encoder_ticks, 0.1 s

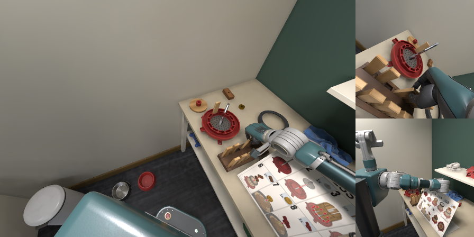R joints 61 59 -85 108 45 -42 14, 542 -172 109, 19 -18 -97, 71 71 0, 1, tips 15 35 125, 16 57 127, 7 44 74, -10 41 66, -21 39 59. Torso joints 778. Base. Camera 122 24 692, 56 23 -80, 39 -92 0
2742,2715,1083,3274,2563,1573,2207,1,15,35,125,16,57,127,7,44,74,-10,41,66,-21,39,59,778,0,0,2048

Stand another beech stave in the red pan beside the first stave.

2743,2715,1084,3273,2565,1572,2206,0,16,43,122,17,47,122,7,44,72,-10,41,64,-21,39,58,778,0,0,2048
